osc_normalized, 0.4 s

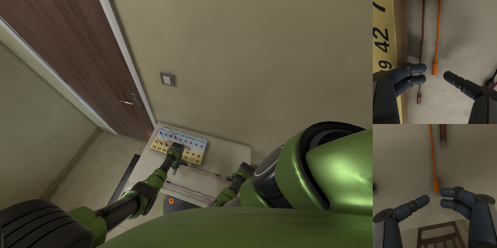R 142 -369 37, 11 -6 -99, 86 -50 13, 17, tips 0 -18 129, 12 17 130, -12 16 130. L 352 3 23, 5 -3 -100, -88 46 -6, 30, tips 0 24 130, 12 -23 131, -12 -23 130. Base. Camera 99 -16 1020, 52 -12 -84, -22 -98 0

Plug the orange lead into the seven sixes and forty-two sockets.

[0.064, 0.028, -0.154, 0.067, 0.125, 0.025, 0.73, 0.000, 0.000, 0.000, 0.000, 0.000, 0.000, 0.000, 0.000, 0.000, 0.002, -0.024, -0.106, 0.035, 0.044, 0.000, 0.79, 0.000, -0.042, -0.025, 0.000, 0.034, -0.013, 0.000, 0.028, -0.013, 0.000, 0.000, 0.000]
